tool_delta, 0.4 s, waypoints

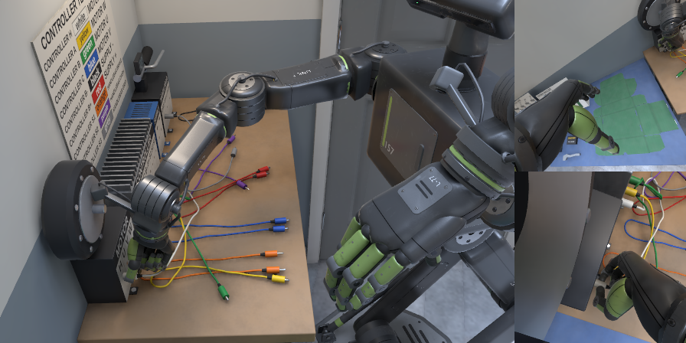R -259 729 579, -36 80 -49, 5 54 84, 1, tips 16 35 106, 18 57 108, 7 45 63, -10 43 56, -22 42 51. L 127 403 330, 0 100 0, 96 0 26, 96, tips 15 12 123, 21 -106 124, 4 -106 125, -13 -107 122, -28 -104 102. Base. Camera 1634, -1 63 78, 100 2 0

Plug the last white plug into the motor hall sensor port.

R496501479500499498505t500495501i499504501m500499501r500500500l501499500 L500499500500500500500t500500500 B500500500
